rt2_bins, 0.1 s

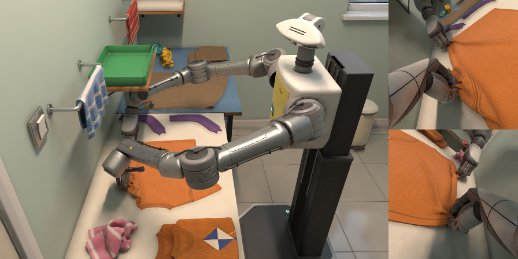R 742 -129 15, 0 0 -100, 17 99 0, 1, tips 18 45 131, 24 61 133, 6 64 133, -11 63 131. L 736 142 17, 1 0 -100, -21 98 0, 3, tips 18 -45 131, 24 -63 134, 7 -65 134, -11 -63 131. Base. Camera 453 1150 984, 0 -82 -57, -100 0 -1

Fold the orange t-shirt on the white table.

0 128 128 128 128 128 128 254 128 128 128 128 128 128 128 127 128 128 127 128 128 128 128 128 128 128 255 128 128 128 128 128 128 128 128 128 128 129 128 128 128 128
